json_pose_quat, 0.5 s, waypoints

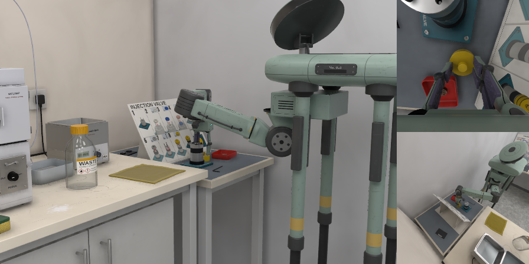R 705 -221 45, 0 0 -100, 100 9 0, 44. Base. Camera -437 1523 477, 55 -82 -16, -83 -56 0
{"arm": {"position": [0.705, -0.221, 0.045], "rotation": [0.000, -0.676, -0.737, 0.000], "gripper": 0.044}, "base": [0.000, 0.000, 0.000]}

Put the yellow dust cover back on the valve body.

{"arm": {"gripper": 0.009}}
